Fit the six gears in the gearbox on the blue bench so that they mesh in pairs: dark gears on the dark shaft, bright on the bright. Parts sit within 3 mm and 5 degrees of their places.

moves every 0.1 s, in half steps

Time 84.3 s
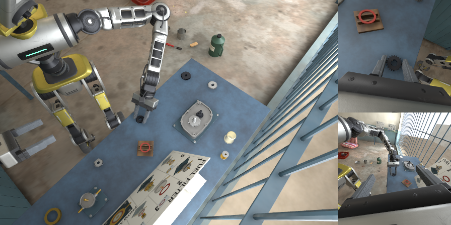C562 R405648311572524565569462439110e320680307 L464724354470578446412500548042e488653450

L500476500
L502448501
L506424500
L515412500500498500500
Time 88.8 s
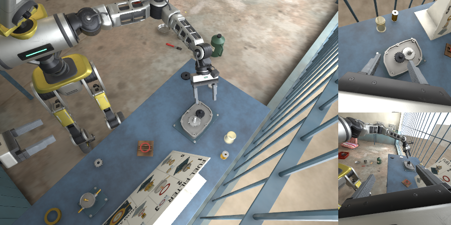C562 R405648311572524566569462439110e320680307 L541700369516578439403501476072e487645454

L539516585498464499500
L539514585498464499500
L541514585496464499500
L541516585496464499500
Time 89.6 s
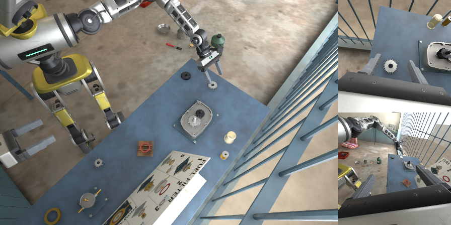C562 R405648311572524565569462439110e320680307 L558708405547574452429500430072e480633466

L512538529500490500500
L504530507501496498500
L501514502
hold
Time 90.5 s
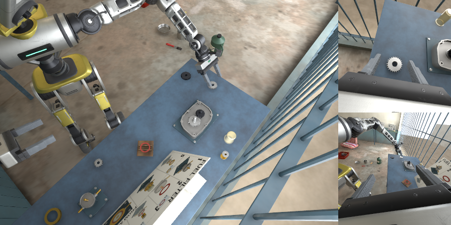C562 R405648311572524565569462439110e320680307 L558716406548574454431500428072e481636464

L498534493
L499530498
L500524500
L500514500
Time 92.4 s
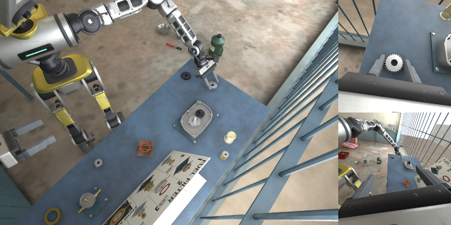C562 R405648311572524565569462439110e320680307 L558723405548574454431500428050e483639462

L500450500
L499424498500502500500e482470524
L495412488500506500500
L485422468500516500500
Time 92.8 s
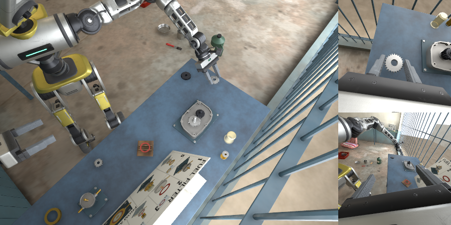C562 R405648311572524565569462439110e320680307 L557708404548574453429500429050e480633467

L471446443499528502500
L464472431499534502500
L463492428498536499500
L464498426498538499500
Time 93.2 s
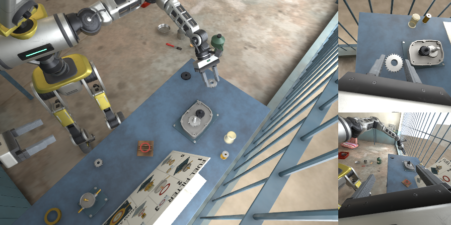C562 R405648311572524565569462439110e320680307 L550701390534574443414500449050e480635466

L463498428500538500500
L463498428500536500500
L463496430500536500500
L463496430500536500500
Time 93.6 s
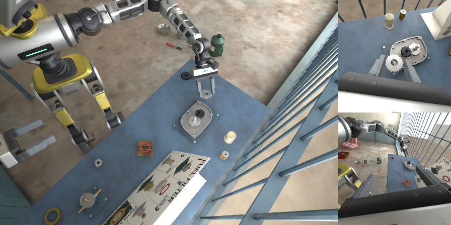C562 R405648311572524565569462439110e320680307 L542701374516575435403500475050e484641460

L461498430498536499500
L461498430498536499500
L462498432500536500500
L465498435500534500500
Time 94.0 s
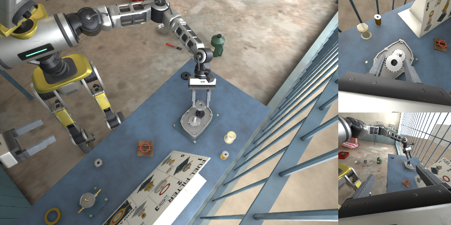C562 R405648311572524565569462439110e320680307 L534700360500574433400500500050e489648450

L467502442500530500500
L478516462500520500500
L490528484500510500500
L497522497
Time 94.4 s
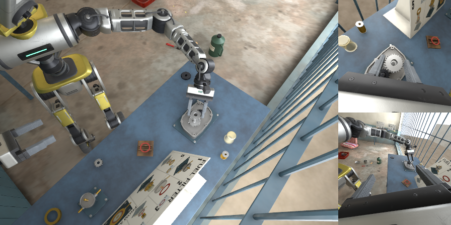C562 R405648311572524565569462439110e320680307 L528703349487574434402500520050e490654441

hold
hold
hold
L502510499
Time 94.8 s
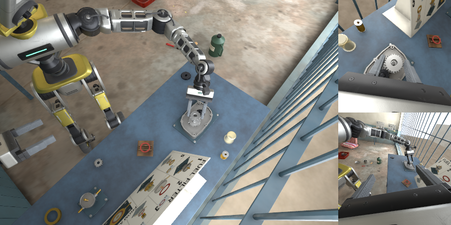C562 R405648311572524565569462439110e320680307 L528705349487574434402500520050e490654441

L502522499
L501528498
L502526501
L500520500
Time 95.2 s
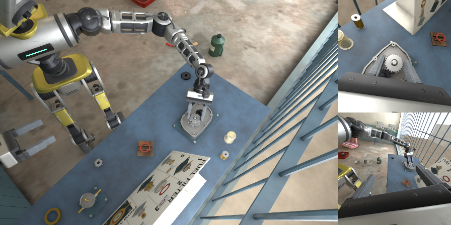C562 R405648311572524565569462439110e320680307 L528711349487574434402500520050e490656440

L500516500
L500516500
L500514500
L500508500
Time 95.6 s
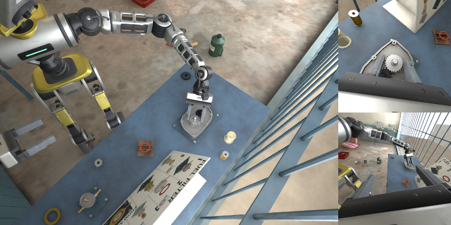C562 R405648311572524565569462439110e320680307 L528714349487574434402500520050e490657439

hold
hold
L500504500500500500510
hold
hold
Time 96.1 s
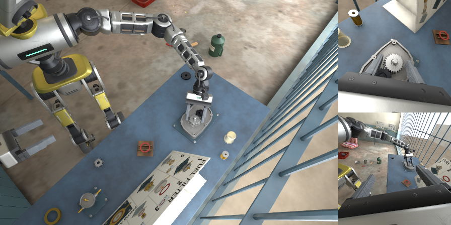C562 R405648311572524565569462439110e320680307 L528714349487574434402500520060e490657439

hold
L500494500
L500474500
L496450499
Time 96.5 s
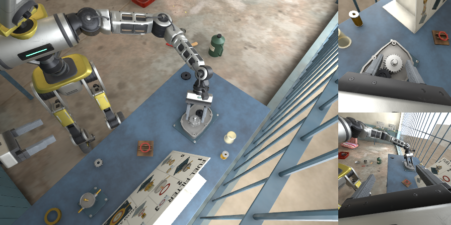C562 R405648311572524565569462439110e320680307 L528712349487574434402500520060e490657439

L480432492500498500500
L458430481500496500500
L431458471502494501500
L412490461502492501500
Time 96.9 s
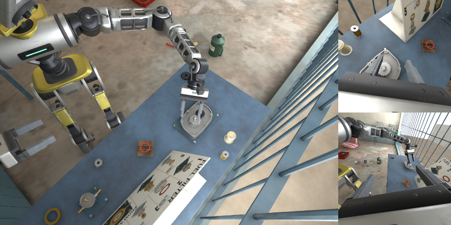C562 R405648311572524566569462439110e320680307 L519699345489575434401500517060e490652444

L403506456500492500500
L400508457500490500500
L400510457502490501500e504500487
L400508457501490502500
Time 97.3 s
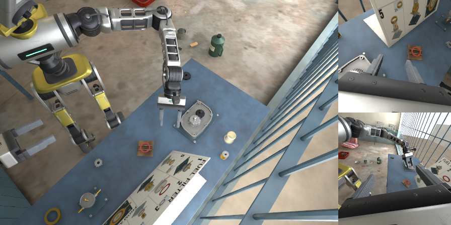C562 R405648311571524566569462439110e320680307 L497701336494575434400501510060e490652443

L403508456499490502500
L402510458500492500500
L402510458502492501500
L402508458502490501500
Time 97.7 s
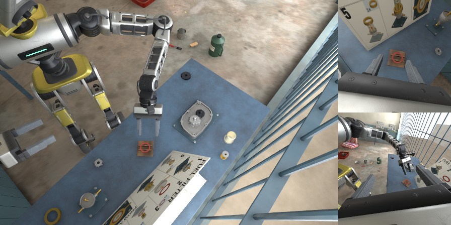C562 R405648311572524565569462439110e320680307 L475703326498576435400500503060e491657432

L402508458500490500500
L402508458500490500500
L403508456502490501500e482536409
L403508456502490501500e473536404
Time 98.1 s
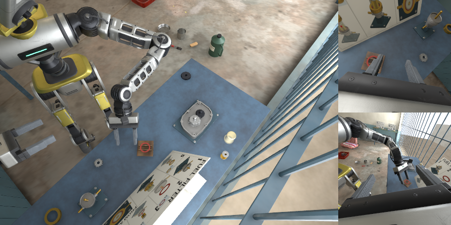C562 R405648311572524565569462439110e320680307 L453704316503576435400500496060e489665414

L402508458500490500500e462536403
L401510460500490500500e454534405
L408514460500492500500
L419522465502494501500
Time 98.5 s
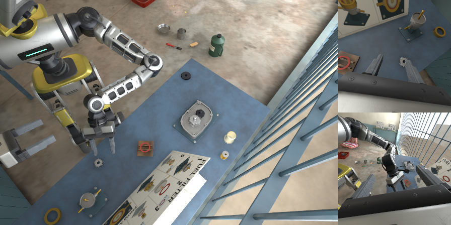C562 R405648311572524565569462439110e320680307 L431707307508576436401500488060e478673393

L449532481502496501500
L480534492500498500500
L496522499
L498508499
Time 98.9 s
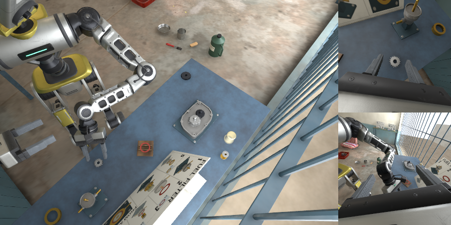C562 R405648311572524565569462439110e320680307 L424713304509577437401500486060e473677387

hold
hold
L497514491
L493528481
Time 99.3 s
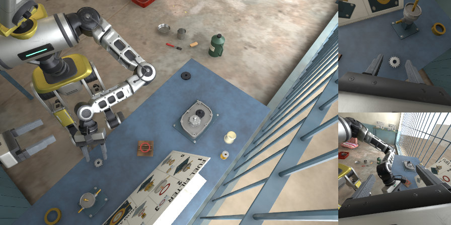C562 R405648311572524565569462439110e320680307 L424714303509577436401500486060e472678387

L494534486
L497534495
L501532498
L500526500
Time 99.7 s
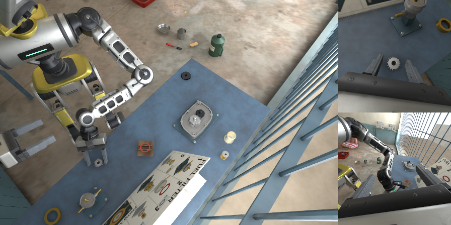C562 R405648311572524565569462439110e320680307 L423722301509577436401500486060e470681387

L500514500
hold
hold
L500500500500500500460
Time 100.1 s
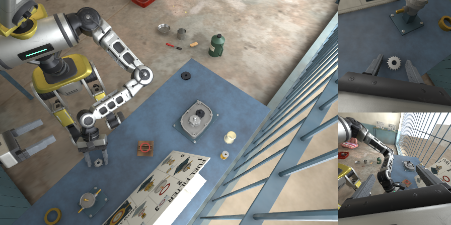C562 R405648311572524565569462439110e320680307 L423724301509577436401500486060e469682387

L500500500500500500460
L500500500500500500460
L500500500500500500490
L500500500500500500490
L500500500500500500490
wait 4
L500476500
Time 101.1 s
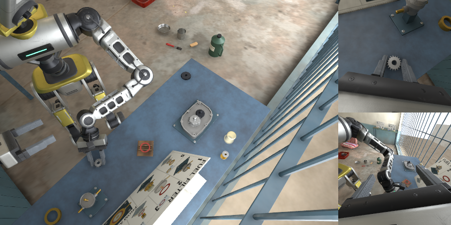C562 R405648311572524565569462439110e320680307 L423723301509577437401500486038e469682387

L500450500e510476488
L506424502500498500500e515464486
L513412506500494500500e516460488
L540424518500484500500
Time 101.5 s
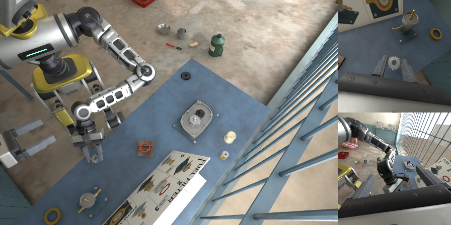C562 R405648311572524565569462439110e320680307 L425706302511576436401500483038e472675385

L569448529500474500500
L589474537500468500500
L596490541500464500500
L598498542500464500500
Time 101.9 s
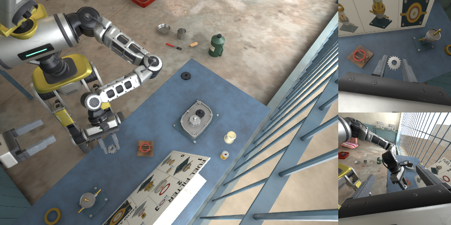C562 R405648311572524565569462439110e320680307 L445701311526577441409499459038e479672393

L598500542501464498500
L597500544501462498500
L597500544500462500500
L597500544500464500500e523482549
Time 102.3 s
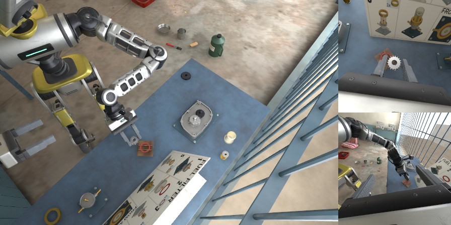C562 R405648311572524565569462439110e320680307 L467701321542577451424499435038e485670405

L597498546500464500500
L597498546500464500500
L597500546502464501500
L595498545500462500500
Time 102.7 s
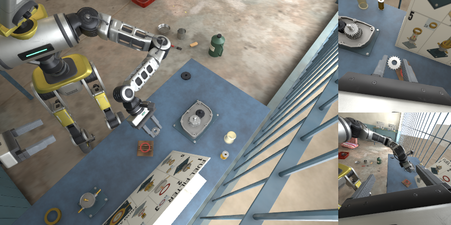C562 R405648311572524565569462439110e320680307 L489701331553577465445499416038e489666415

L595498545501462498500
L595498545501464498500
L594498547500464500500
L594498547500464500500
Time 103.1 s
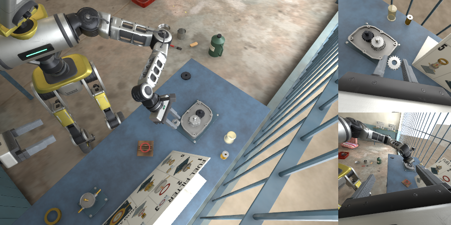C562 R405648311572524565569462439110e320680307 L510700341561577481471500404038e490664422

L592500547500464500500
L587500543500466500500
L578504538501470498500e503488503
L551514526501480498500
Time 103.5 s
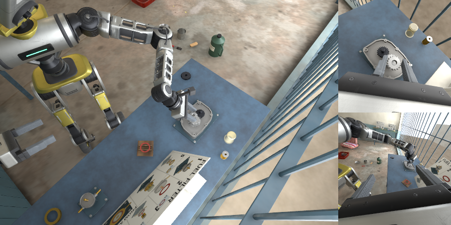C562 R405648311572524565569462439110e320680307 L529701350564577497495500400038e491662424

L521526513500492500500
L505520504500498500500
hold
hold
hold
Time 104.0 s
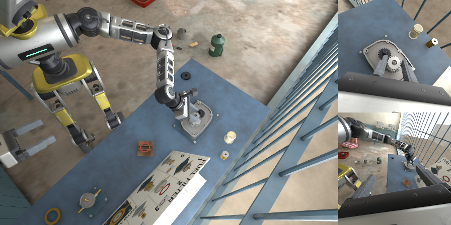C562 R405648311572524565569462439110e320680307 L530705351564577498497500400038e490662424

L501510498
L501520496
L501522496
L498520499
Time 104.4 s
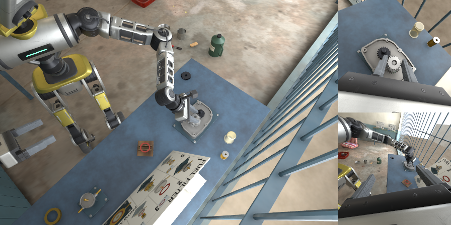C562 R405648311572524565569462439110e320680307 L530708351564577498497500400038e490664423

L498516499
L498514499
L498508499
hold
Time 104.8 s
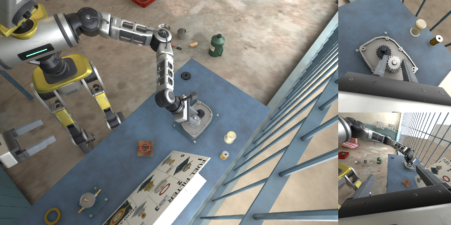C562 R405648311572524565569462439110e320680307 L530711351564576498497500400038e490664424

hold
L498504499500500500510
hold
hold
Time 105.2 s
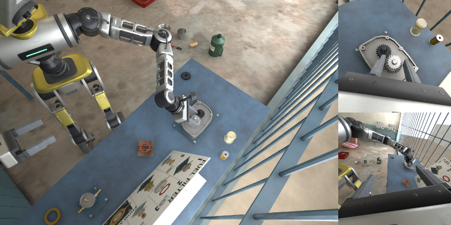C562 R405648311572524565569462439110e320680307 L530711351564576498497500400048e490665423

hold
L500486500
L502464501
L500448515500502500528
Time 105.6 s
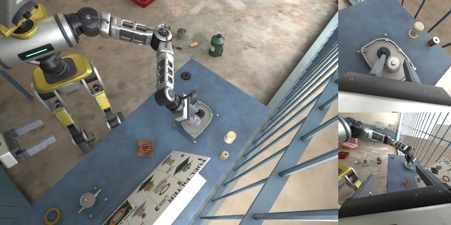C562 R405648311572524565569462439110e320680307 L530706351564576498497500400048e490664424

L499446539500506500500
L497460566500512500500
L494488588500516500500
L493508598502518501500
